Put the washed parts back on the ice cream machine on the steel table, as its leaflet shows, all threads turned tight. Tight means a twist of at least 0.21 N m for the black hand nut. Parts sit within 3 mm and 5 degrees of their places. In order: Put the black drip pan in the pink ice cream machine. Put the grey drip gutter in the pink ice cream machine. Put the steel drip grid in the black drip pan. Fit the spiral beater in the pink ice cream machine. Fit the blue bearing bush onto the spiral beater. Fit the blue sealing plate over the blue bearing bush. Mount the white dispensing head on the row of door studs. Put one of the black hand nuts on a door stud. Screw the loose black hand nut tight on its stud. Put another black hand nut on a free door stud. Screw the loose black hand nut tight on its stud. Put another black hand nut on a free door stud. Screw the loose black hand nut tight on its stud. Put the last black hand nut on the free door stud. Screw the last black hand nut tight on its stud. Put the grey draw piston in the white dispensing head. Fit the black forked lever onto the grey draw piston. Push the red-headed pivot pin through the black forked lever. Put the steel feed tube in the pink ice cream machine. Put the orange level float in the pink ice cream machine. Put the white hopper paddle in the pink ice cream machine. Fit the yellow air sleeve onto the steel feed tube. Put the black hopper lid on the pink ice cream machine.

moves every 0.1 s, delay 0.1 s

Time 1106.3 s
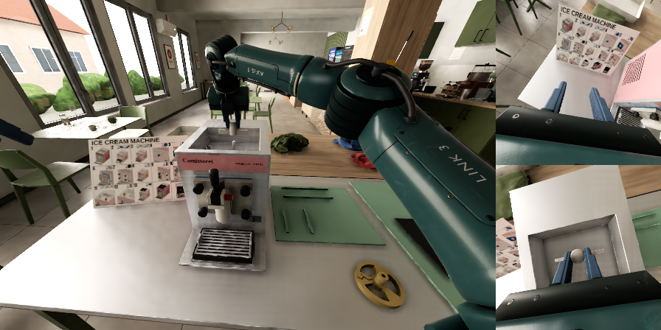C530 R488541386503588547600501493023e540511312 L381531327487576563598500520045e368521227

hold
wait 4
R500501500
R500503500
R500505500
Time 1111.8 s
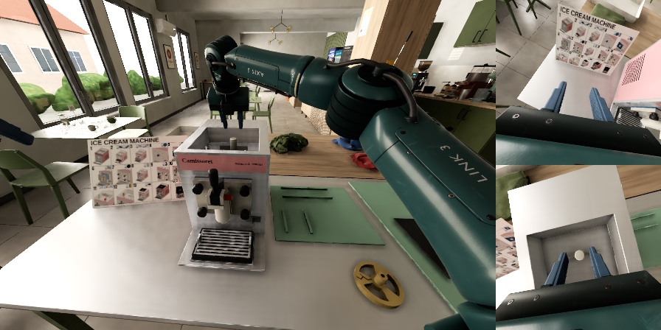C530 R488541385503588547600500493040e541511312 L381531327487576563598500520045e369521227

B501482486
B501477482
B501473479
B502469477
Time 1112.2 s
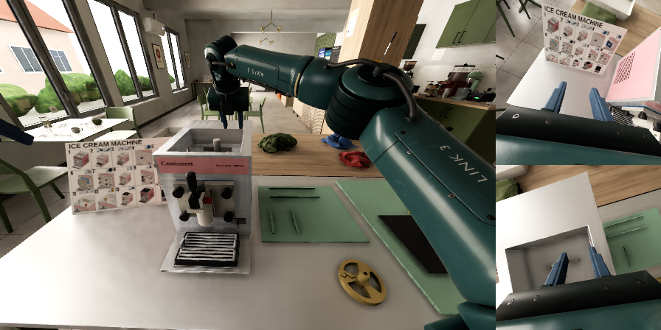C530 R488541385503588547600500493040e538511312 L381531327487576563598500520045e367521225

B502467475
B501465474
B501465473
B501464473
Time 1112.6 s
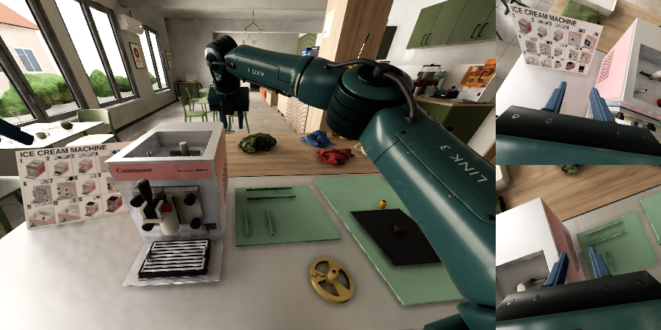C530 R488541385503588547600500493040e541511312 L381531327487576563598500520045e368521227

B502465473
B502467474
B501469476
B501472479
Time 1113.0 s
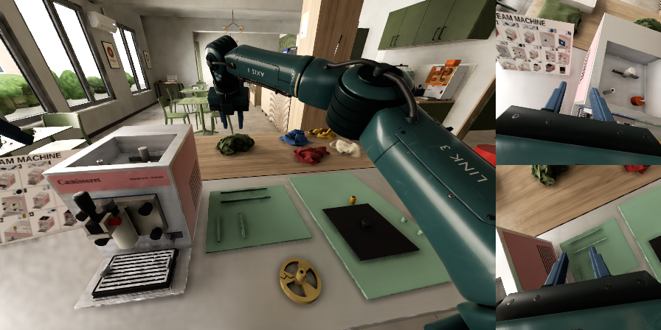C530 R488541385503588547600500493040e541511312 L381531327487576563598500521045e368521227

B501476482
B501480485
B501485488
B501490492
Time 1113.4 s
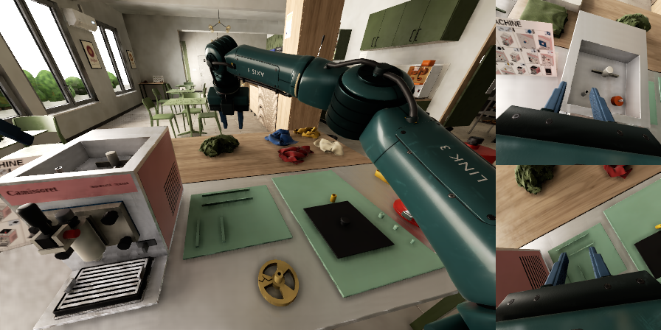C530 R488541385503588547600500493040e541511312 L381531327487576563598500521045e368521227

hold
hold
hold
hold
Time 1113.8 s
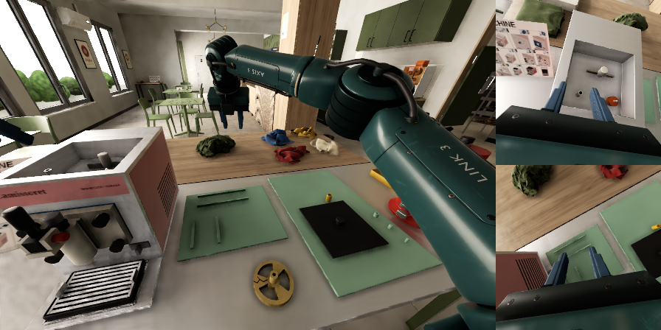C530 R488541385503588547600500493040e541511312 L381531327487576563598500521045e369521227

hold
hold
hold
R522512501499498500500
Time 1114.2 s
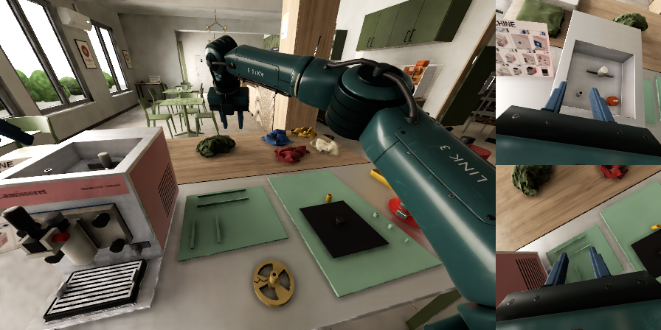C530 R488541385503588547600500493040e541511312 L381531327487576563598500520045e368521227

R545524502497497500500
R556529502496496500500
R554529501496496500500
R552529501496496500500
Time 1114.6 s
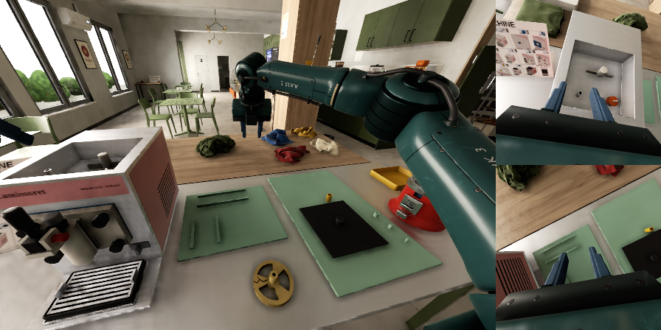C530 R509553386501590543600500498040e565515314 L381531327487576563598500520045e368521227

R552528502497496500500
R553529502497496500500
R552528501496496499500
R552528501496496499500
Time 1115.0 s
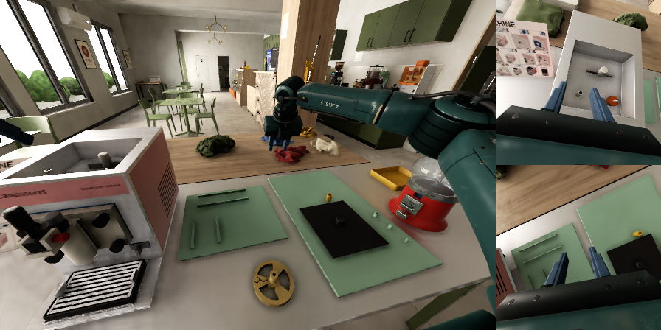C530 R535567387499592538600499505040e584522311 L381531327487576563598500520045e368521227

R553528502496496500503
R552527502497496500500e529512487
R553528502497497500500
R552527501497497500500
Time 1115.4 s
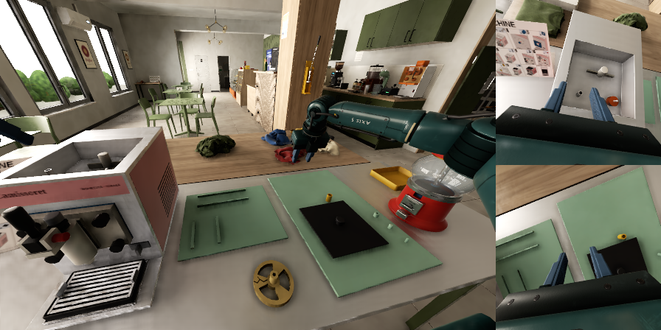C530 R556578388497594534599500510043e597529306 L381531327487576563598500520045e368521227

R552528501496496499500
R552528502496496499500
R551528502497496500500
R548529502497497500500
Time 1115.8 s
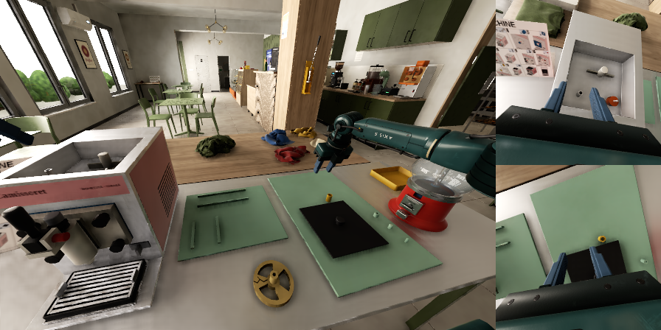C530 R578590388495596529599500516043e605536301 L381531327487576563598500520045e368521227

R543529502498497500500
R530530503499498500500
R518530504499499499500
R507531504
